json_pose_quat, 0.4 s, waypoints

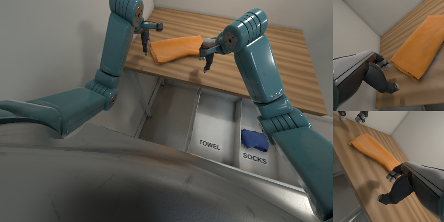R 565 -23 923, 2 -1 -100, 92 38 2, 55, tips 15 12 124, 21 82 125, 4 82 125. L 581 250 932, 2 0 -100, -94 -33 -2, 54, tips 14 -12 125, 21 -81 125, 4 -82 125. Base. Camera 147 17 1284, 39 12 -91, 30 -96 0
{"right": {"position": [0.565, -0.023, 0.923], "rotation": [0.013, 0.555, 0.832, 0.001], "gripper": 0.055, "thumb": [0.015, 0.012, 0.124], "index": [0.021, 0.082, 0.125], "middle": [0.004, 0.082, 0.125]}, "left": {"position": [0.581, 0.250, 0.932], "rotation": [0.007, -0.816, 0.578, -0.007], "gripper": 0.054, "thumb": [0.014, -0.012, 0.125], "index": [0.021, -0.081, 0.125], "middle": [0.004, -0.082, 0.125]}, "base": [0.000, 0.000, 0.000]}

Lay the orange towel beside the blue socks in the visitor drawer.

{"right": {"position": [0.594, 0.051, 0.928], "rotation": [0.001, 0.526, 0.851, 0.001], "index": [0.021, 0.082, 0.124], "middle": [0.004, 0.081, 0.125]}, "left": {"position": [0.581, 0.258, 0.929], "rotation": [-0.001, -0.823, 0.568, 0.000], "thumb": [0.015, -0.012, 0.124]}}
